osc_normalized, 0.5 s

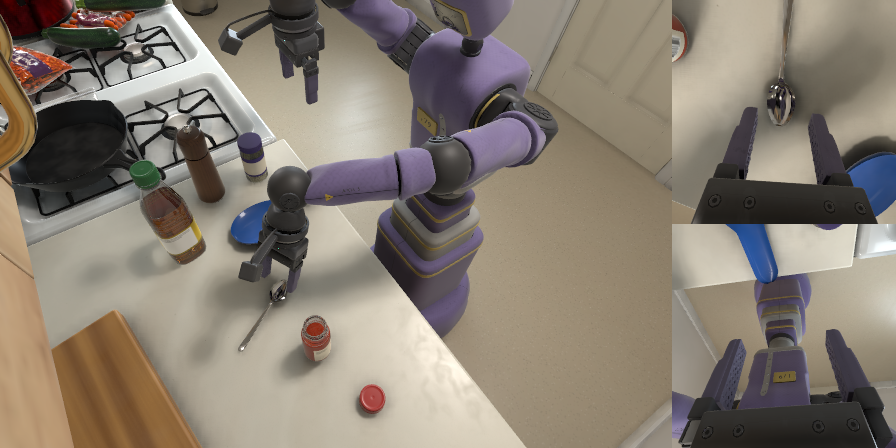R 385 -59 240, 0 0 -100, 0 -100 0, 68. L 549 135 44, 30 16 -94, 44 -90 -1, 43. Camera 637 454 661, -30 -48 -82, -85 53 0

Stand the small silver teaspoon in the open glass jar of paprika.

[0.000, 0.000, 0.000, 0.000, 0.000, 0.000, -1.00, 0.061, 0.029, -0.156, -0.007, -0.004, 0.051, -0.26]
